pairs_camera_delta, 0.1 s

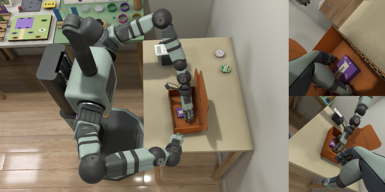R 126 221 1228, 6 46 89, 30 -85 42, 55, tips 13 6 105, 17 73 105, 4 74 106, -10 74 102. L 207 79 1456, 6 47 88, -19 -86 47, 81, tips 13 10 103, 17 -89 104, 3 -90 105, -11 -90 102. Base. Camera 2155, -5 -47 -88

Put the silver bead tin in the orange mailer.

R: position x=+0 y=+0 z=+0 grip=+1 thumb thumb_x=+0 thumb_y=-1 thumb_z=-1 index index_x=+0 index_y=+0 index_z=+0 middle middle_x=+0 middle_y=+0 middle_z=+0 ring ring_x=+0 ring_y=+0 ring_z=+0 | L: position x=+0 y=-1 z=-2 thumb thumb_x=+0 thumb_y=-1 thumb_z=+0 index index_x=+0 index_y=+0 index_z=+0 middle middle_x=+0 middle_y=+0 middle_z=+0 ring ring_x=+0 ring_y=+0 ring_z=+0 | base forward=+0 left=+0 turn_left=+0.0
